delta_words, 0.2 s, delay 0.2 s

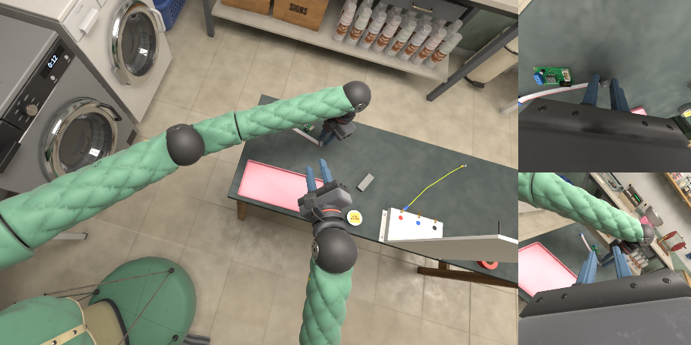R 188 579 193, -1 33 94, 61 -74 27, 30. L 297 790 375, -8 98 -17, 51 -10 -85, 21. Camera 821, 7 95 29, 100 -8 0

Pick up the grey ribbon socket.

R right 0 L down 16 near 2 cw 1
